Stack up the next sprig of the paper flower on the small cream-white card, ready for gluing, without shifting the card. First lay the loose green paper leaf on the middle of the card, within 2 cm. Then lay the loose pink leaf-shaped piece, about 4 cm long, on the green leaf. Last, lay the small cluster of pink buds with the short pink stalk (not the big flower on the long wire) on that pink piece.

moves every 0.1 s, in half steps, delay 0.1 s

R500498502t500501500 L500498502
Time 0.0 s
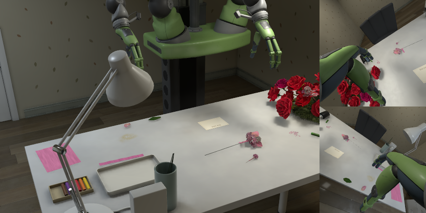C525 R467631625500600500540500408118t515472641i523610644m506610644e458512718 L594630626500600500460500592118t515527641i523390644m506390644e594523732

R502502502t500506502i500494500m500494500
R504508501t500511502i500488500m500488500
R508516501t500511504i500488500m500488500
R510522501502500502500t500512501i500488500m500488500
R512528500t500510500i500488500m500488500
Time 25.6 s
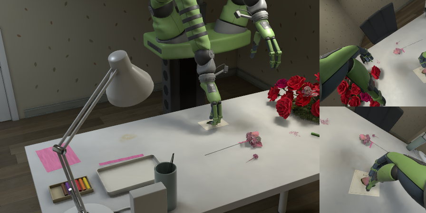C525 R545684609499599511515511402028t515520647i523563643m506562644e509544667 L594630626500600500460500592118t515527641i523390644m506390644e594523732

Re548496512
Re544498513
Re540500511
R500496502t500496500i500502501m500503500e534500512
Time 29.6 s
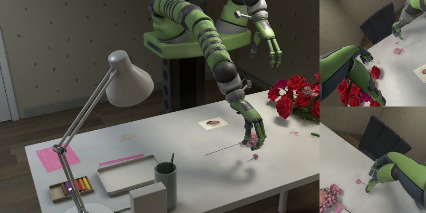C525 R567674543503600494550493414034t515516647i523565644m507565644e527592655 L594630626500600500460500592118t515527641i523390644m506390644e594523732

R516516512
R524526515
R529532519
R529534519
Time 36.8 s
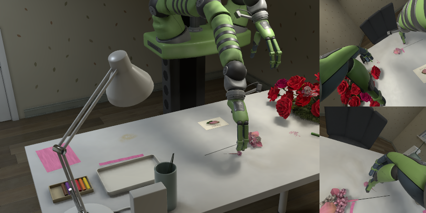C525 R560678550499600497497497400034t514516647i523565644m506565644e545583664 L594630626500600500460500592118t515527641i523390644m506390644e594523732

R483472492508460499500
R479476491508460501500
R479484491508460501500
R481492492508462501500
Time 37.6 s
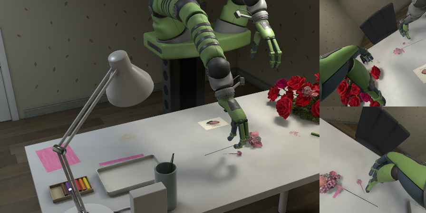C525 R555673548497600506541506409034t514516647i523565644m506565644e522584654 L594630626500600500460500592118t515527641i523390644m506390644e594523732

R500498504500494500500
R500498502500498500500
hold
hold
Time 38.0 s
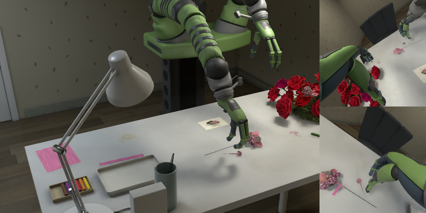C525 R554673547497600506544507411034t514516647i523565644m506565644e520586654 L594630626500600500460500592118t515527641i523390644m506390644e594523732

hold
R507506509500502500500
R516516512500506500500
R522526517500508500500
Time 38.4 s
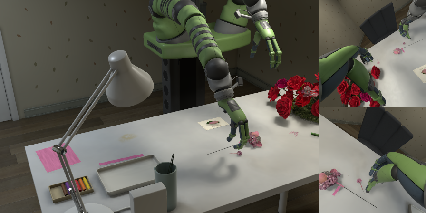C525 R555674548497600506544507410034t514516647i523565644m506565644e520587654 L594630626500600500460500592118t515527641i523390644m506390644e594523732

R525532519500508500500
R525534519498508500500
R522536517500506500500
R514532512
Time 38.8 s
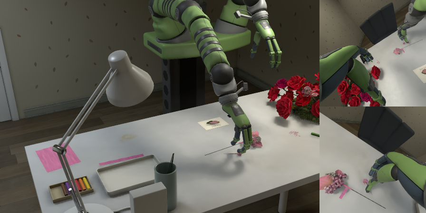C525 R559680550497600506539507408034t514516647i523565644m506565644e524587654 L594630626500600500460500592118t515527641i523390644m506390644e594523732

R507528507500502500500
R500520504
R500512502
R500506502
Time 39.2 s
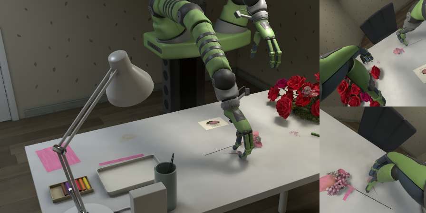C525 R560686551498600507538507408034t514516647i523565644m506565644e526590655 L594630626500600500460500592118t515527641i523390644m506390644e594523732

hold
hold
Rt500503500i500497500m500497500
Rt500505500i500495500m500495500
Rt500505500m500495500
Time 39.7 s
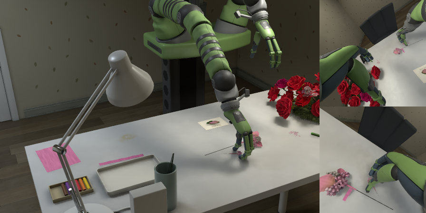C525 R560686551498600507538507408033t515517647i523565644m506565644e526591655 L594630626500600500460500592118t515527641i523390644m506390644e594523732

Rt500505500i500495500m500494500
Rt500505500i500495500m500494500
Rt500505500i500495500m500494500
Rt500505500i500495500m500494500
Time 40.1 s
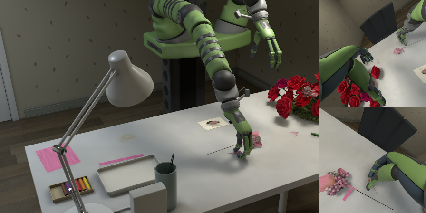C525 R560686551498600507538507408019t515523647i523558644m506557644e526591655 L594630626500600500460500592118t515527641i523390644m506390644e594523732

Rt501500500i500495500m500494500
Rt500502500i500499499m500499499
Rt500502500
hold
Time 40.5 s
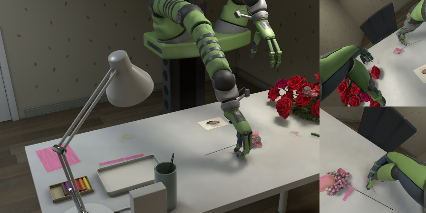C525 R560686551498600507538507408014t515524647i523554644m506552645e526591655 L594630626500600500460500592118t515527641i523390644m506390644e594523732

hold
hold
hold
R500492504
R500486504
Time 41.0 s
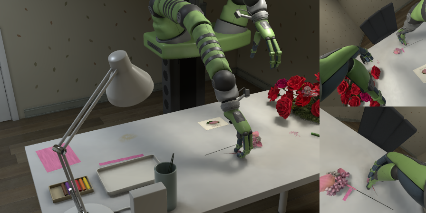C525 R560686551498600507538507408015t515525646i523555643m506554644e526591655 L594630626500600500460500592118t515527641i523390644m506390644e594523732

R499472506
R498458512
R493440523500496500500
R486424536500490500500t500501500i500499500m500499500
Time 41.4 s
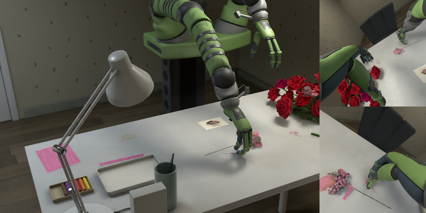C525 R560683552498600507538507408013t515526646i523555643m506554644e525587655 L594630626500600500460500592118t515527641i523390644m506390644e594523732

R475420556500486500500t500502500i500499501m500498500
R480440549500488500500t500505499i500497500m500495500
Ri500496500
R499492510t500505499i500495500m500495500
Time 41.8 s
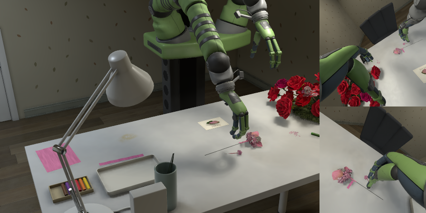C525 R557671559497600506544506410009t515528646i523553644m506551644e521568658 L594630627500600500460500592118t515527641i523390644m506390644e594523732

Rt500505499i500496500m500495500
Rt500505499i500495500
Rt499500500i500498500m500501500
R499500492500502500500t500496500i500501500m500504500
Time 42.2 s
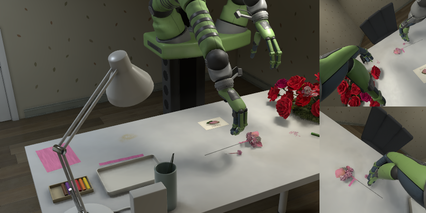C525 R557670560497600506545507411000t515536645i523548644m506546644e520566658 L594630626500600500460500592118t515527641i523390644m506390644e594523732

R495504476500504500500t500489501i501509500m500509500
R491510459498506500500t500483501i500516500m500514500
R487512447498508500500t500484501i500515500m500514500
R488512451498508500500t500490500i499509500m500511500
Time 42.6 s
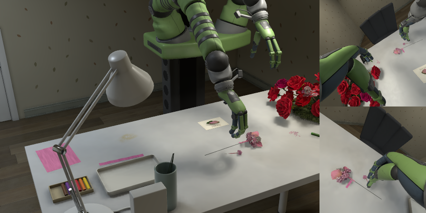C525 R556671556497600506543507410014t515526646i524556644m506555644e521571657 L594630626500600500460500592118t515527641i523390644m506390644e594523732

R489510463500508500500
R496506480500506500500m500502500
R497502490
hold
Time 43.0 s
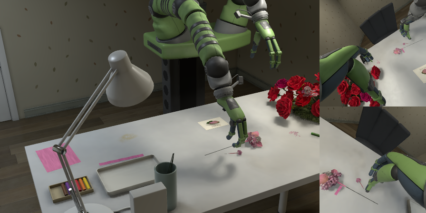C525 R554673549497600507539507408034t515517647i523565644m506566644e521582654 L594630626500600500460500592118t515527641i523390644m506390644e594523732

hold
hold
R509506509500496500500
R518516512500492500500
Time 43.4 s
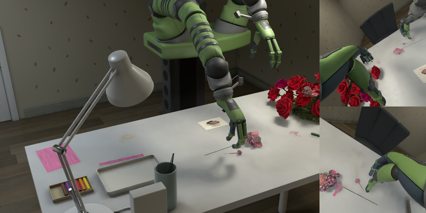C525 R554674548498600506538507408034t515517647i523565644m506566644e521583654 L594630626500600500460500592118t515527641i523390644m506390644e594523732

R527530519500490500500
R529534519498490500500
R529536521498490500500
R526536517500488500500
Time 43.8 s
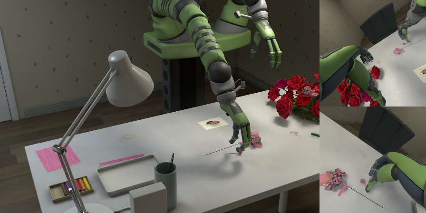C525 R558679550497600506543507410034t515517647i523565644m506566644e522585654 L594630626500600500460500592118t515527641i523390644m506390644e594523732

R518534512500492500500
R507528507
R502520504
R500514504
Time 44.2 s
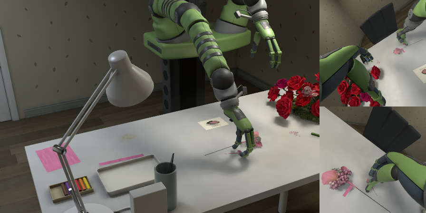C525 R561685552497600506547507412034t515517647i523565644m506566644e523589654 L594630626500600500460500592118t515527641i523390644m506390644e594523732

hold
hold
hold
Rt500503500i500497500m500497500
Rt500505500i500495500m500495500
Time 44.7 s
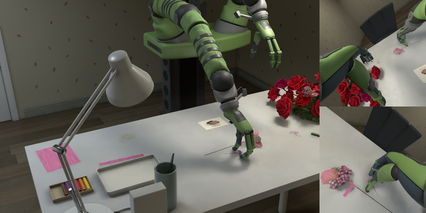C525 R561686552497600506547507412033t515517647i523565644m506566644e523591654 L594630626500600500460500592118t515527641i523390644m506390644e594523732

Rt500505500m500495500
Rt500505500i500495500m500495500
Rt500505500i500495500m500495500
Rt500505500i500495500m500495500
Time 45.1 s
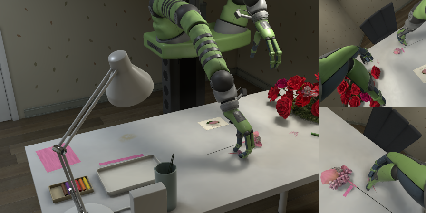C525 R561686552497600506547507412021t515523647i523559644m506559644e523591654 L594630626500600500460500592118t515527641i523390644m506390644e594523732

Rt500505500i500495500m500495500
R500498502t499500500i500498500m500495500
Rt500502500m500499499
Rt500502500m500501499
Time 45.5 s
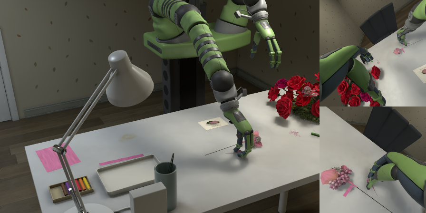C525 R561686552497600506547507412015t515524646i523555644m506554644e523591654 L594630626500600500460500592118t515527641i523390644m506390644e594523732

hold
hold
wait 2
R500494504
R500488504
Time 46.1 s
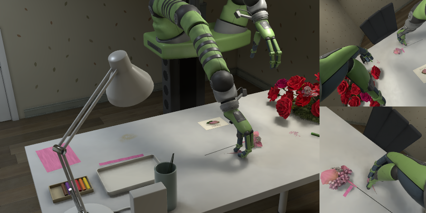C525 R561686552497600506547507412015t515525646i523555644m506556644e523591654 L594630626500600500460500592118t515527641i523390644m506390644e594523732

R499474506
R497458510
R493438521500496500500m500499500
R486426536500492500500
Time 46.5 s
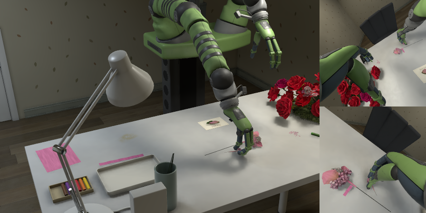C525 R560683552497600506547507412015t515525646i523555644m506556644e522587654 L594630626500600500460500592118t515527641i523390644m506390644e594523732

R475416556500490500500
R466418579500488500500
R458432600500486500500
R454452613500486500500
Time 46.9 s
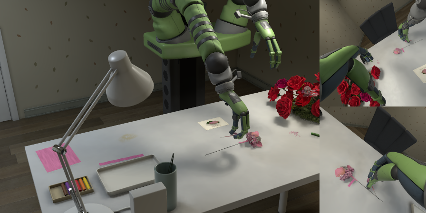C525 R557670560497600505552506415015t515525646i523555644m506555644e517567657 L594630626500600500460500592118t515527641i523390644m506390644e594523732

R450476619502486502500t501502500
R449494621502486502500i500499499m500499500
R449510621502486502500
R450522617502486500500t500502500
